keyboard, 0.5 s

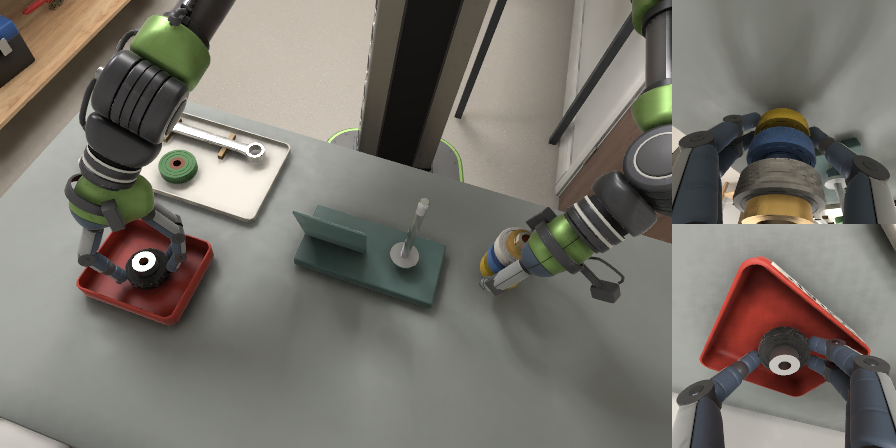R -224 567 281, 11 96 -27, 92 0 39, 49, tips 0 -34 145, 12 33 146, -12 32 146. L 261 558 284, -16 97 20, -77 0 -64, 49, tips 0 33 145, 12 -33 146, -12 -33 146. Base. Camera 596, 5 85 53, 100 -5 0

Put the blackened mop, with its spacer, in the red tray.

R> f1 z4 thumb 0 -20 4 index 0 16 3 middle 0 15 3 L> x15
